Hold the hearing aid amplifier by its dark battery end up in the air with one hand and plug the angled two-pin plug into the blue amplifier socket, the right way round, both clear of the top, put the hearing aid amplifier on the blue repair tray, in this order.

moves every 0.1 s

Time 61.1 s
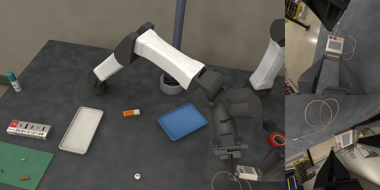C549 R561660317521564426589456488001 L579665319445573460528562573045

L494499501501500502500
hold
hold
L496499501501500502500
hold
hold
R508496502
R509495501499499496500
R509494501499499495500
R510493500
R510492500498499495500
R511492499
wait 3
R511491499498499494500
hold
R512490498
R512490498497499494500
hold
hold
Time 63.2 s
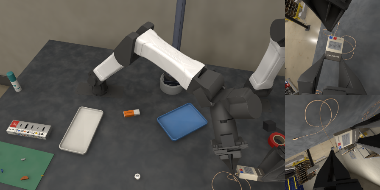C549 R561660317521563426589456488001 L579665319445573460528562573045

hold
R513490498
R513489498497499493500
R514489497
R514488497
hold
R514488497496499492500
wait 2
R514488497
hold
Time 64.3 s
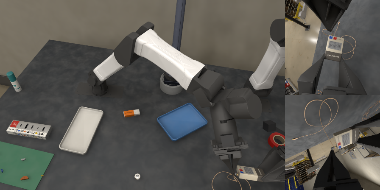C549 R561660317521563425589456488001 L579665319445573460528562574045

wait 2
R506487500498497494500
R500487502500495494500
R497487503501493493500
R497486504503490493500
